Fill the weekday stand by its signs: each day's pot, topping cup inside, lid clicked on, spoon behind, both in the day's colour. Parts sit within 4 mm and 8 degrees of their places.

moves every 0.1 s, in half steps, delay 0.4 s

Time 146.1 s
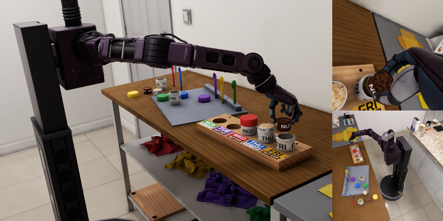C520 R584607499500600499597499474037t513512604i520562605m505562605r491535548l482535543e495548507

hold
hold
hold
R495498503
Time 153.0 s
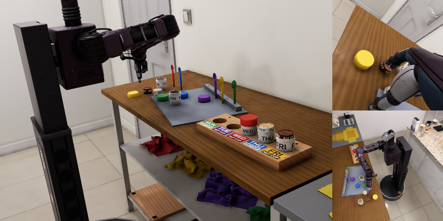C520 R453611684500600499486501599075t512496605i520583605m506583605r492533555l482533550e494547608

R492550511e476564501
R500528500e491538495
R502512498500500500500
hold
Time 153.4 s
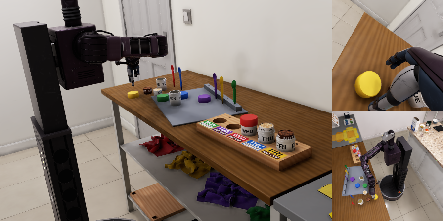C520 R445620695500600500481500598075t512496605i520583605m506583605r492533555l482533550e483566616

hold
hold
hold
hold
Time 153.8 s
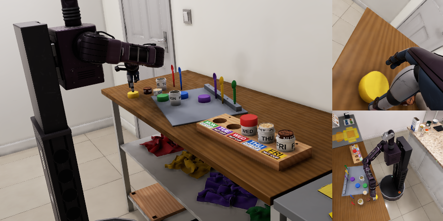C520 R444625696500600500481500598075t512496605i520583605m506583605r492533555l482533550e482571615

R500500498
R501500496
hold
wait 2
R498512500t500505500i500496500m499496500e495520495
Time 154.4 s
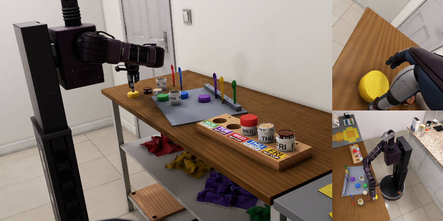C520 R445625696500600500481500598075t512496605i520583605m506583605r492533555l482533550e482571615

R498524500i500495500m499495500e489536492
R498530500t500504500i500496500e489532492
R500526500t500504500i500496500m500495500e490522497
R500522500t500504500i500496500m500495500e492518497
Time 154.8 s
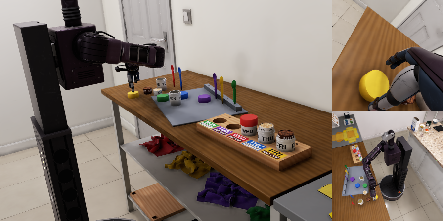C520 R445626695500600500481500598072t512497605i520582605m506582605r492533555l482533550e482572614

R498518500t500504500i500496500m500495500e493520495
R498510500t500504500i500496500m500495500
Rt500504500i500496500m500495500
Rt500499500i500496500m501500500
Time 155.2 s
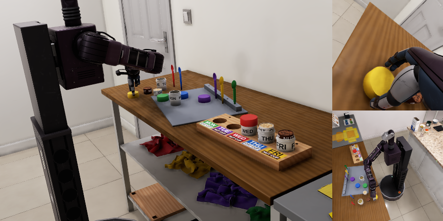C520 R445632695500600500481500598059t512504605i520575605m505575605r492533555l482533550e480578613

Rt500502500i500499500m500499500
Rt500511500i500497500m500496499r500501499l500500499
Rt501519499i499494500m500492499r500500497l501500498
Rt501520498i499492499m500491498
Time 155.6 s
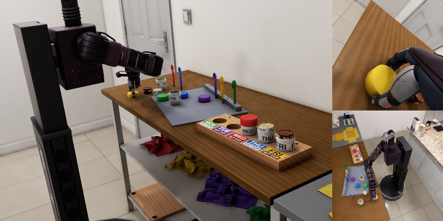C520 R445632696500600500481500598056t512504605i520572605m505573605r492533555l482533550e479579613

Ri499490499m500490498r500500498l501500498
Rm500489498r500500498l500500498
Rr500500498l500500498
Rm500490499r500500498l500500498
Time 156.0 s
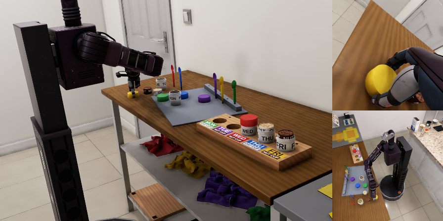C520 R445632695500600500481500598052t512507605i520572605m505572605r492534553l483533548e479579613

R500490498
R500472498r500500498l500501498
R503448492
R510426483
R525418463500504500500r500501498l500501499
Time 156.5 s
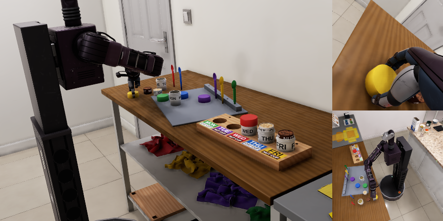C520 R445632695500600500481500598052t513507605i520572605m505571605r492533551l482533545e479579613

R538420443500508500500
R551430424500514500500e568474437
R559444411500518500500
R564458404498520500500i499491500r499501499l500501499
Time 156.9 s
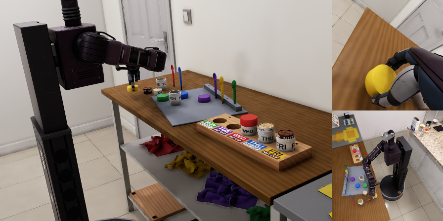C520 R447619692500600500482500598052t513507605i520572605m505571605r492534549l482534544e486572611

R569472401498522500500
R569480401498526500500e558468403
R569488399498528500500e551470398
R569492399498528502500
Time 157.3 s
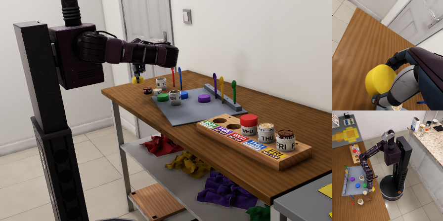C520 R458608676500600501492499600052t513507605i520572605m505571605r492535547l482535543e499568597

R569498399498530502500e532480389
R569498401500532500500e524470390
R569500401498532500500e516474387
R567500400498534500500e506486384
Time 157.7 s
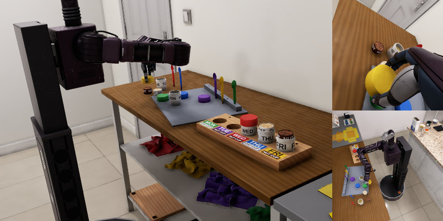C520 R472605656500600500510500599052t513507605i520572605m505571605r491535547l482535542e509563577

R567500400498534500500
R567500400498536500500
R569500401498536500500
R569500401498538500500
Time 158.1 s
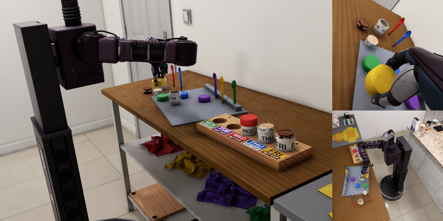C520 R486604637500600500532500595052t513507605i520572605m505571605r491535547l482535542e513559555

R569500401500538500500
R566500402500538500500
R566500402498536500500
R566500402498536500500
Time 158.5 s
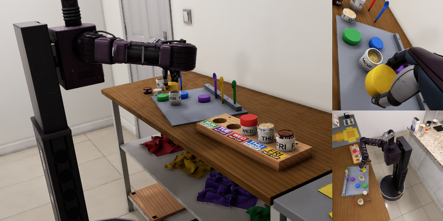C520 R500604617500600500554500584052t513507605i520572605m505571605r491535547l482535542e509558532

R568500403498538500500
R568498403498538498500
R568498403498538498500
R568500403500538500500
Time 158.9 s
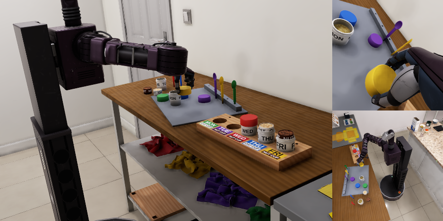C520 R514605597499600500574500568052t513507605i520572605m505571605r491535547l482535542e500555513

R568500403500538500500
R568500403500536500500
R566498402498534500500
R568498403498534500500
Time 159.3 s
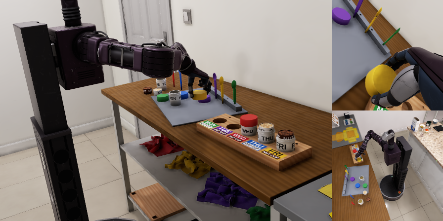C520 R528605578500600500589500546052t513507605i520572605m505571605r491535547l482535542e490553501

R568498403498534500500
R568500403498532498500
R569500401500532498500
R568498403500530498500
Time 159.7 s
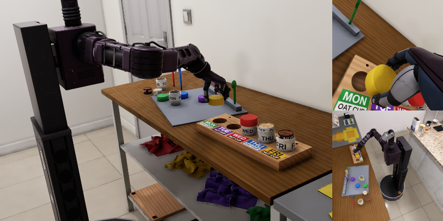C520 R542605558499600500597501524052t513507605i520572605m505571605r491535547l482535542e483551496

R568498403500528500500
R568498403498528500500
R568500403498526500500
R568500403498524498500
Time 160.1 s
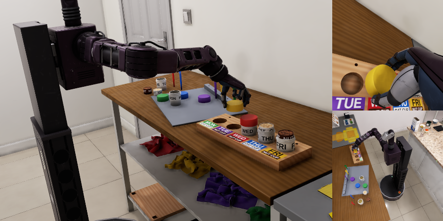C520 R556605538499600501600501502052t513507605i520572605m505571605r491535547l482535542e481550494

R568500403498522498500
R566502408498518498500e540508534
R560506418498514500500e544510545
R545512438e542510542
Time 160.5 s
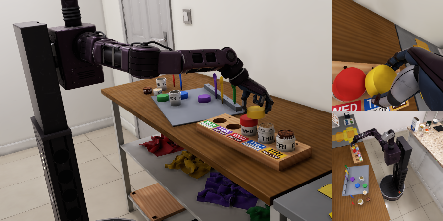C520 R570605518499600500599501484052t513507605i520572605m505571605r491535547l482535542e485551497

R527522463
R512520484498500498500
hold
R498502500
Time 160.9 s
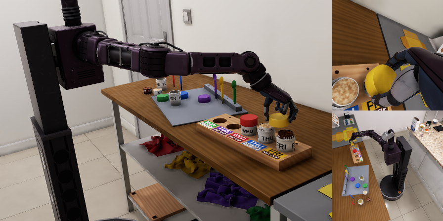C520 R582607501499600500597501475052t513507605i520572605m505571605r491535547l482535542e493553504

hold
hold
hold
hold
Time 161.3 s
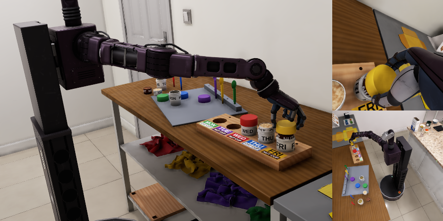C520 R584609499499600500597501474052t513507605i520572605m505571605r491535547l482535542e495554507

R497498506
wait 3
Rt500523497i499489499m500488498r500501500
R497508504t501534492i499483498m500483496l500500501
R497522504498500498500t502536491i499482497m500482495
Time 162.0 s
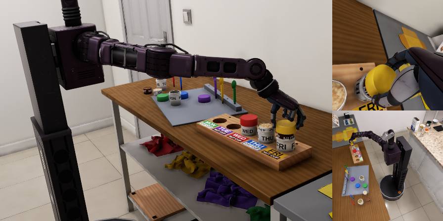C520 R584609500499600500597501475052t513507605i520572605m505571605r491535547l482535542e495554507

R497532504t503537490i498480497m500480495
R498536502l501500500
R498534502
R498532502
R496532501
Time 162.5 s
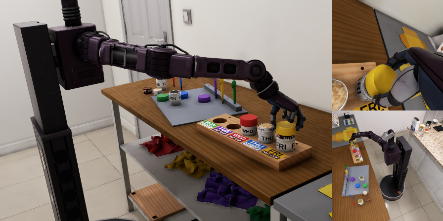C520 R584613500500600499597500475051t511507604i520571605m505571605r491536547l481535543e495556507

R498532502
hold
R498530502497500504500
R498528502
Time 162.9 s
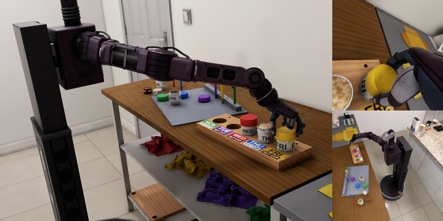C520 R584616500502600499597498474051t511508604i520571605m505571605r491536547l482536543e496558508

hold
hold
R498522502t502519498i499490500m500490499
R498516502t500501500i500500501m500499500
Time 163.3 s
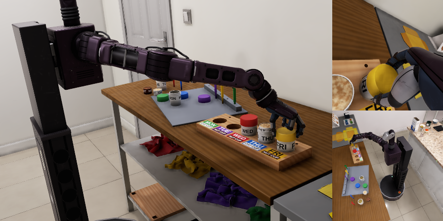C520 R584616500502600499597497474051t510508604i520571605m505571605r491536547l482536543e496558508

R498510500t500498500i500502500m500502500
R500500502t500496500i500503500m500503500
R497480504t501489499i500509499m500510500r500500501l500500501
R495468507t502486500i500512500m500512501r500497503l500498504
R487460518500498500500t502492500i500507500m500507500r500498505l500499503
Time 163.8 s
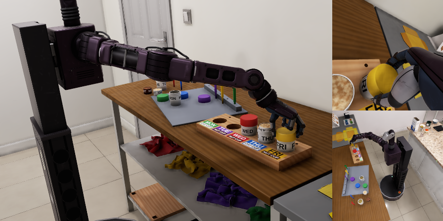C520 R584618500501600499597499474054t510507604i520573606m505573605r491536547l482536543e495558508

R481456538t501499500r500499503l501498504
R468462566500492500500m500499500r500500502l501499503
R458472593500488500500i500499500r500500502
R452482608500482500500t501501500
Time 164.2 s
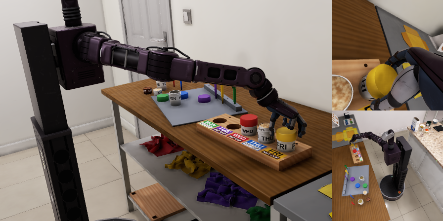C520 R584614500500600498597499474078t511493604i520584605m506583605r491534549l482534545e494556506

R452490610502480500500r500500502l500500501
R450494610502478500500r500500502l500500501
R450496610502478502500
R450498610500476502500
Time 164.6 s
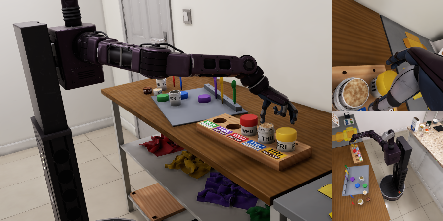C520 R577608514501600498598499480075t512495604i520583605m506583605r491534553l482533549e489552501

R452498610500472502500r500500501
R452498610502472500500
R452500608502472500500
R450500608502470500500
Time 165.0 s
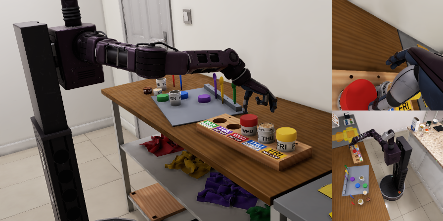C520 R568606535501600499600499495074t513496604i520583605m506583605r491534555l482533550e488552500

R452500608500470502500e528500528
R452500608500470502500e530502533
R452498610500470500500
R450500610502468500500
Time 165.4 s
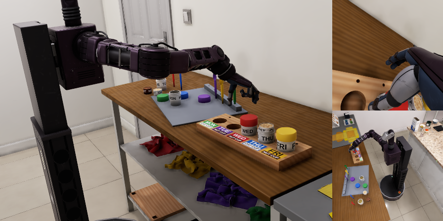C520 R558606557501600499599499514074t513496604i520583605m506583605r492534555l482533550e491553503

R450500608502468500500
R452500608500468502500
R452500610500470502500
R452498610500470500500
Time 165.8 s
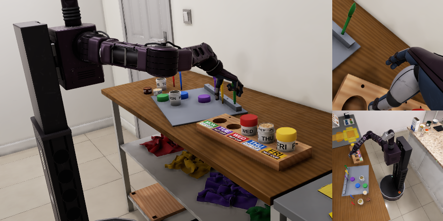C520 R549606578501600499594499534074t513496604i520583605m506583605r492534555l482533550e498555510

R450498608502470500500e533506569
R450498608502470500500e531504577
R450500610500470500500
R450502608500472500500
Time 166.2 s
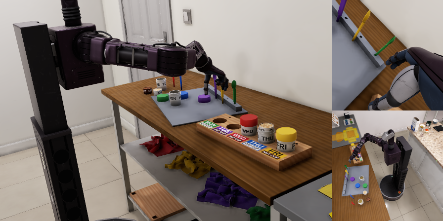C520 R538606602500600499583500555074t513496604i520583605m506583605r492534555l482533550e505557523

R450502608500474500500
R450504608502476500500
R450508608502476500500
R450514608500478500500
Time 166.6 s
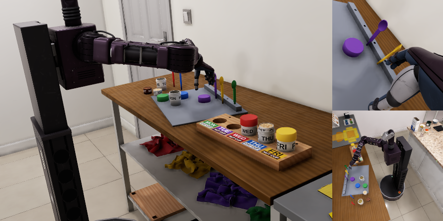C520 R530606621500600499572500569074t513496604i520583605m506583605r492534555l482533550e511559539

R452518608500480500500
R453526604500482500500
R454536598502484500500
R462550580502490498500
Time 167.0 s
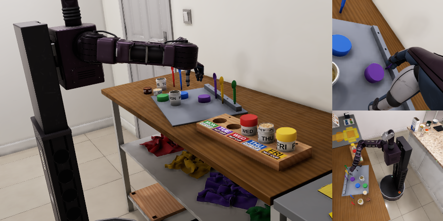C520 R520608642500600500559500580074t513496604i520583605m506583605r492534555l482533550e512561558

R471558561
R483554534
R490544515500500500500
R495524503
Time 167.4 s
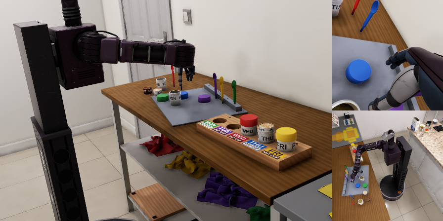C520 R511615664500600500549500587074t513496604i520583605m506583605r492534555l482533550e509565576

R498510500
hold
hold
R498498500
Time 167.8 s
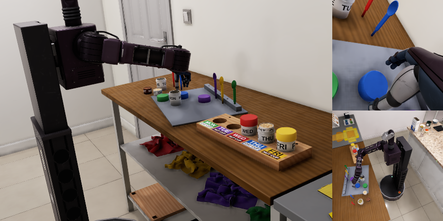C520 R509624668500600500549500587074t513496604i520583605m506583605r492534555l482533550e506570581

hold
hold
R498498498
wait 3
R498514502t500507501i500495500m500495500
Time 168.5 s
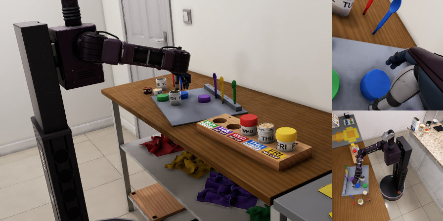C520 R509625668500600500549500587074t513496604i520583605m506583605r492534555l482533550e506571581

R496530501
R496534501t500506500i500495500m500495500
R496524501t500504500i500495500m500495500
R498512502t500504500i500495500m500495500
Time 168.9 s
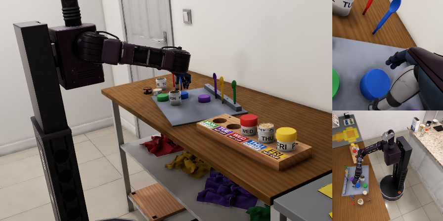C520 R509625668500600500549500587072t513497604i520581605m505582605r492534555l482533550e506571581

Rt500504500i500495500m500495500
Rt500504500i500495500m500495500
Rt500499500i499500500m500495500
Rt500506500i499498500m500498500
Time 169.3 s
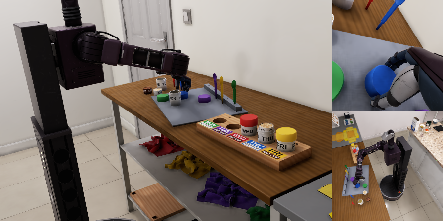C520 R509630668500600500549500587058t513504605i520574605m505575605r492534555l482533550e505574581

Rt500514499i499495500m500496499r500500498l500500498
Rt501521499i500491500m500493499l501500498
Rt501519499r500500497
Rt501519498i499489499m500490498l501501498
Rm500489498r500500498
Rr500500498l500500498
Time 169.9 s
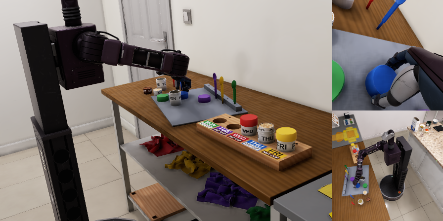C520 R509631668500600500549500587053t513507605i520572605m505572605r492534554l482533548e505574581

R498488500
R498470500m500491499r500500498l500500498
R501448494
R505428482r500500498l500501498
R514416462500502500500
R523414441500506500500
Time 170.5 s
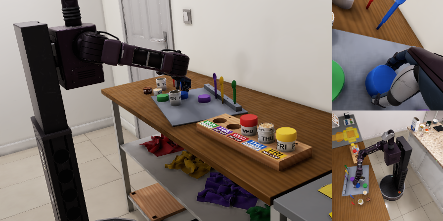C520 R509629668500600500549500587052t513506605i520571605m505572605r492533551l482533546e505573581

R532424420500510500500r500501499l500501499
R538442406500512500500
R541456397498516500500
R541468393498518500500
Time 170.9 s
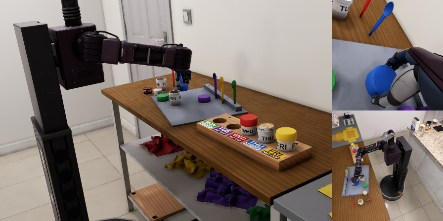C520 R511615663500600500549500587052t513506605i520571605m505572605r492533549l482534544e510564574

R542476391498520500500r500501499
R544484391500520500500
R544490389500522500500
R544496389500524500500
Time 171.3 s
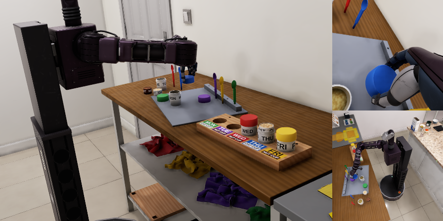C520 R519604644500600500557500582052t513506605i520571605m505572605r492534548l482535543e513558555

R544498389498524500500
R544498391498526500500
R544498391498526500500
R543500393498526500500
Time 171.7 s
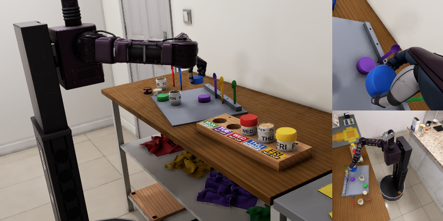C520 R528602622500600501569499573052t513506605i520571605m505572605r492535547l482535543e510556535

R546500391498526500500
R546500391500526500500
R544498389500526500500
R544498391500526500500
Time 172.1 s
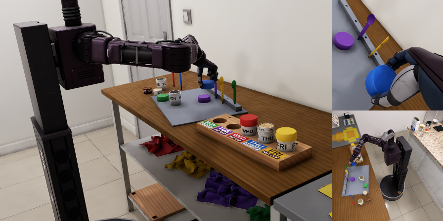C520 R537601600500600500580500560052t513506605i520571605m505572605r492535547l482535543e503555518

R544498391498526500500
R546500391498526500500
R546500389498524500500
R544500391500522500500
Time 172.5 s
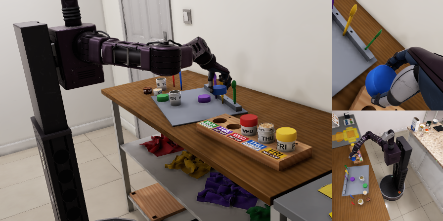C520 R547601579500600500590500545052t513506605i520571605m505572605r492535547l482535543e494553506

R544502391500522500500
R544502391498520498500
R546504391498518498500
R546508391498518500500t502519498r499501500
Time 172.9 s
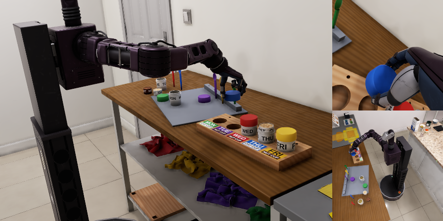C520 R556602557500600500596500529052t513506605i520571605m505572605r492535547l482535543e488551499

R543512399500514500500
R537516408498510500500
R528522431498506498500
R516528460
